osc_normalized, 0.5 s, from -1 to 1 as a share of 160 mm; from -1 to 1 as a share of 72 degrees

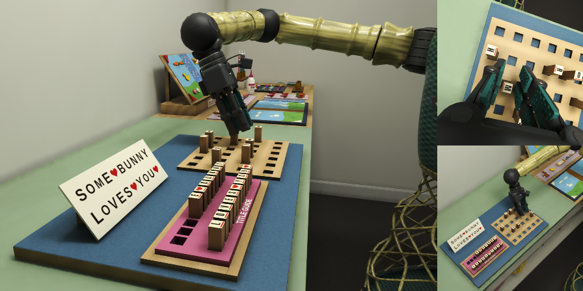R 688 -60 847, -39 18 -90, 43 90 0, 26. Camera 866 703 1036, -16 -94 -30, -99 16 1

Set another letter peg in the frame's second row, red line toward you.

[0.002, 0.003, -0.004, 0.002, 0.000, 0.000, 0.91]
